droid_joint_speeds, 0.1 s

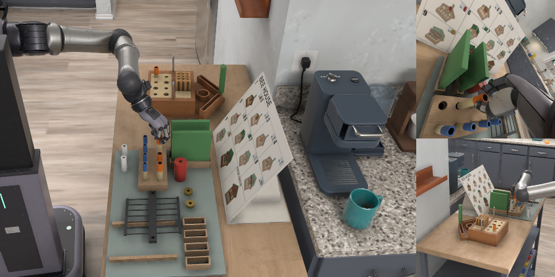R joints 57 64 -61 116 132 -73 -53, -199 -522 955, 0 0 -100, -67 -74 0, 10, tips 13 28 104, 20 50 105, 5 50 105, -8 34 49. Torso joints 798. Base. Camera -1289 -403 1897, 74 -19 -65, -19 -98 6

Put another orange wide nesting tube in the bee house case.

[-0.03, -0.02, -0.28, 0.08, -0.08, -0.35, -0.02, 1.00, 0.000, 0.000, 0.000, 0.000, 0.000, 0.000, 0.000, 0.000, 0.000, 0.000, 0.000, 0.000, 0.000, 0.000, 0.000, 0.00]
